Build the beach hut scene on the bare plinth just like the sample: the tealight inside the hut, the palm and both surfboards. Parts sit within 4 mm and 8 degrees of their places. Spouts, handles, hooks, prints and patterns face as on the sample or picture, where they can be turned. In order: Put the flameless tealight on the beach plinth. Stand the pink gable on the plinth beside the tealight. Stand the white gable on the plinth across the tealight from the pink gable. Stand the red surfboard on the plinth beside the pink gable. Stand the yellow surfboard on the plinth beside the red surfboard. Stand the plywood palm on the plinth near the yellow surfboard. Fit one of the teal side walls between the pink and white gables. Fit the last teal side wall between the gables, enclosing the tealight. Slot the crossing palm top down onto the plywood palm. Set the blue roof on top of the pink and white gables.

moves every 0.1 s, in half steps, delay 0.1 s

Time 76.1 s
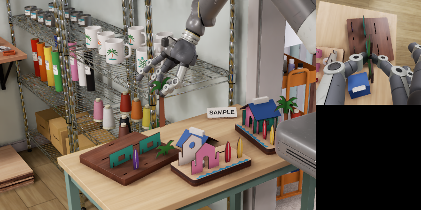C522 R506648649449583477445489583000t500489675i530594676m500509678r470595676e569536586

R601506478498506499500e550466487
R601516478500506497500e546474492
R600530477500504497500e538482499
R594546478500504497500e523492510
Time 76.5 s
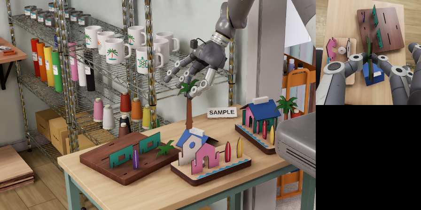C522 R528651644448583480450489586000t500489675i530594676m500509678r470595676e580529584

R586558482498506499500e507502520
R571560486
R555554486500502497500
R533536492500502497500
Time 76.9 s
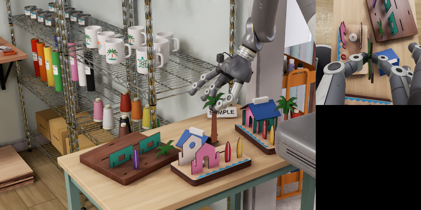C522 R545663640447583481453490587000t500489675i530594676m500509678r470595676e580531589

R515520496
R506508499
hold
hold
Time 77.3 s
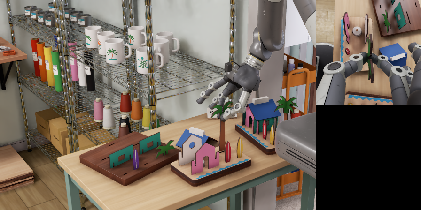C522 R549667639448583481453490588000t500489675i530594676m500509678r470595676e579532591

hold
hold
R500504500502502501500
R501508498504502501500
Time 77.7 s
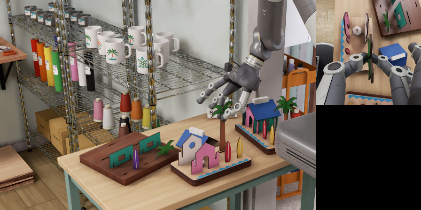C522 R549667639447583482454490588000t500489675i530594676m500509678r470595676e579532591

hold
R498504499
R500506500
R500508500
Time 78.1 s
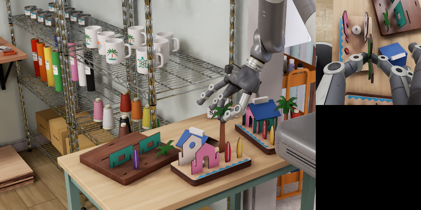C522 R549669639447583483454488588000t500489675i530594676m500509678r470595676e579532591

R500508500
R500510500
R500510500
R502510501
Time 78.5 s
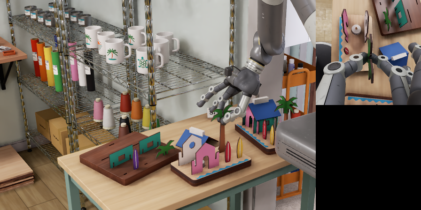C522 R549671639447583484454488588000t500489675i530594676m500509678r470595676e578533592

R500510500
R500510500
R500510500
R500512500
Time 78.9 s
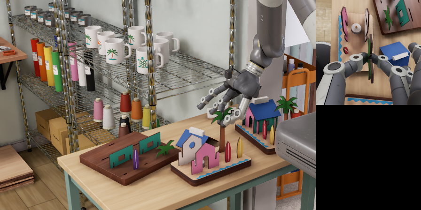C522 R549673639447583483454488588000t500489675i530594676m500509678r470595676e577534594

R500512500
R500510500
R501512498
R501514498
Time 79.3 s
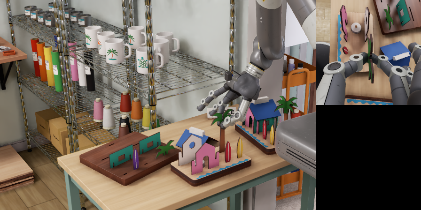C522 R549674639447583484454488588000t500489675i530594676m500509677r470595676e576535595

R500516500
hold
hold
R501508498t500518491m500470484
R501502498t500506498m500489496
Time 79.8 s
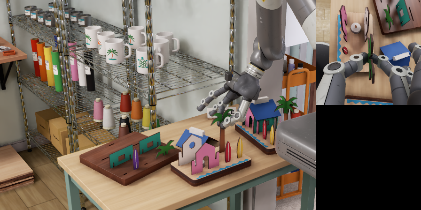C522 R549674639447583484454488588000t500489674i530594676m500509677r470595676e576535595

R500502500t500499500m500501500
R500502500t500498500m500502500
R500498500t500497499m500502499
R500486500t500496499m500503499
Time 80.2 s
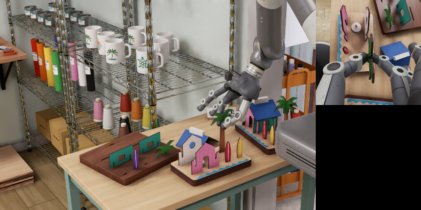C522 R549674639447583484454488588002t500487675i530594676m500512678r470595676e576535595

R500466500t500491501i500514493m500508500r500514493e514484478
R500450500i500517491r500517491
R496436499t500495501i500520488m500505500r500517490
R492430501501498498500i500515490m500501500r500516489
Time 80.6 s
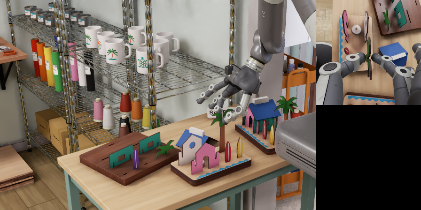C522 R549665639447583484454488588016t500480675i530608669m500519678r470609669e582529588

R475436504502496494500i500511492r500513490
R454450505506496489500i500509493
R430470510509494484500r500503497
R413488513512490481500r500504496e453512472
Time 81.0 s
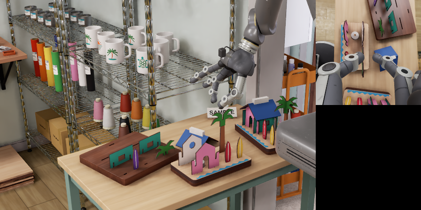C522 R539652641454588486450488586017t500479676i530623658m500519678r470621660e586525579

R404504515514490478500
R400518513514490478500
R406532512514490481500r500503497
R410546513516492482500
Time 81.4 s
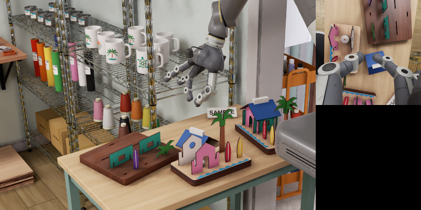C522 R518656644471595492442489580017t500479676i530624657m500519678r470621660e569533575

R413556513516492482500
R416562512515492484500r500503497e410570483
R419564512515492486500e416576482
R424566511515492486500r500503497
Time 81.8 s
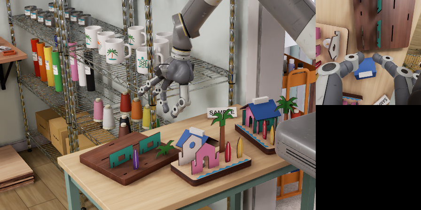C522 R502667646483599500436489576017t500479676i530624657m500519678r470619662e549548571

R436570509514494488500r500503497
R450572507510494493500r500506494
R472564504505496496500r500507494
R492552504503500500500
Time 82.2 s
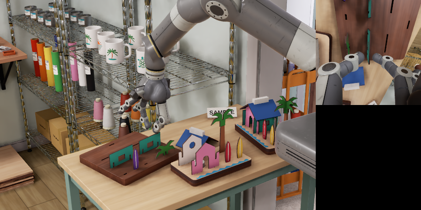C522 R488682648492599507431489572017t500479676i530624657m500519678r470618663e538563571

R500534503r500505496
R500518500502500501500r500502498
Rr500501499
R503502500
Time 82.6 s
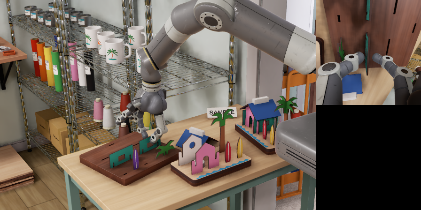C522 R488689648492599509431488572017t500479676i530624657m500519678r470624658e536566572

hold
R502500501
Rt500503500m500497500
R502502501t500504500m500496500
